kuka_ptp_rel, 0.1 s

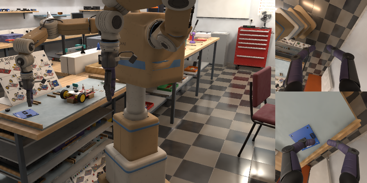R joints 89 29 -110 72 -70 5 61, 450 -298 87, -1 0 -100, 29 96 0, 29, tips 0 -23 130, 0 23 131. L joints 139 46 -122 128 -75 29 37, 308 308 302, 0 -1 -100, 63 78 0, 31, tips 0 24 146, 0 -23 147. Torso joints 613. Base. Camera 691 1039 588, -53 -79 -32, -83 55 2

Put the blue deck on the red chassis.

R: PTP_REL {A1 -0.96, A2 0.91, A3 1.24, A4 -1.56, A5 -0.29, A6 -0.63, A7 4.90}
R: GRIP(28.8)
L: GRIP(30.9)
